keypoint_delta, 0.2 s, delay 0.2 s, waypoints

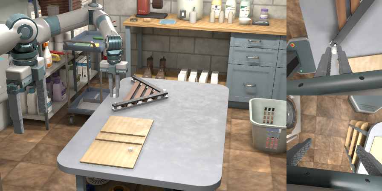R -315 490 1011, 0 100 0, 23 0 97, 128. L -134 727 1774, 0 100 0, 98 0 -21, 17. Base. Camera 815, 0 38 92, 100 -1 0

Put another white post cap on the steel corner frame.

R500501499 L501502501483499504517500497 B500501500
